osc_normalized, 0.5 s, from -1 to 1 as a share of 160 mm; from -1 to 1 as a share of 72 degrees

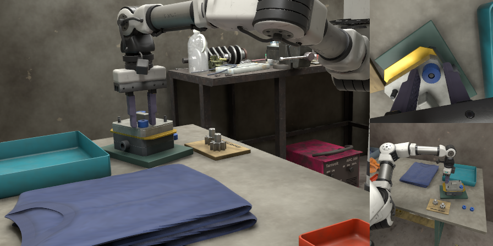R 736 -20 99, 1 0 -100, 94 34 0, 34. Base. Camera 696 1056 328, -5 -97 -22, -100 6 -6

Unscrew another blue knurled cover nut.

[-0.001, 0.000, 0.003, 0.006, -0.009, -0.808, 0.37, 0.000, 0.000, 0.000]
